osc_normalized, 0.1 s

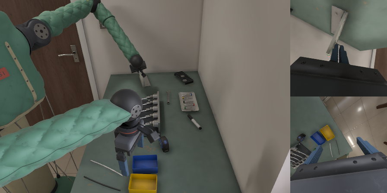R 764 -123 333, 0 0 -100, 0 -100 0, 110. L 387 784 140, -25 67 -70, -84 -51 -19, 5. Base. Camera 1007 -537 883, -34 76 -56, 93 37 -6

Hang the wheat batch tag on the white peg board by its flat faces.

[0.000, 0.000, 0.000, 0.000, 0.000, 0.000, -1.00, 0.000, -0.006, 0.003, 0.000, 0.000, 0.000, 0.86, 0.000, 0.000, 0.000]
